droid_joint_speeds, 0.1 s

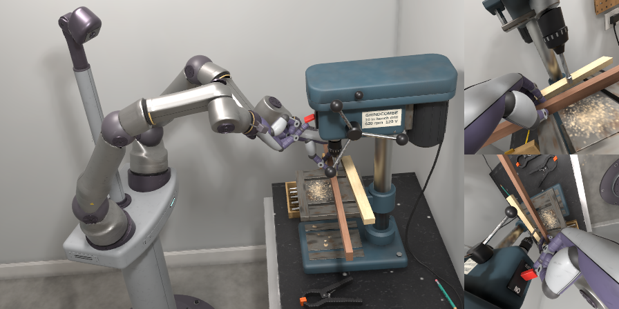R joints -22 29 62 11 48 145, 662 -51 469, 69 73 5, 2 5 -100, 0, tips 24 49 88, 22 51 137, 6 36 99, -11 31 89. L joints -25 43 85 -82 37 100, 706 46 265, 27 -13 -95, -92 -31 -22, 11, tips 18 -48 134, 25 -76 137, 6 -76 137, -11 -43 121. Camera 991 -1386 1330, -31 76 -56, 95 31 -11

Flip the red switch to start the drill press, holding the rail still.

[-0.05, 0.10, -0.33, -0.07, 0.22, 0.11, 1.00, 0.000, 0.000, 0.000, 0.000, 0.000, 0.000, 0.000, 0.000, 0.000, 0.000, 0.000, 0.000, 0.00, 0.01, -0.01, 0.01, 0.00, -0.01, 1.00, 0.000, 0.000, 0.000, 0.000, 0.000, 0.000, 0.000, 0.000, 0.000, 0.000, 0.000, 0.000]
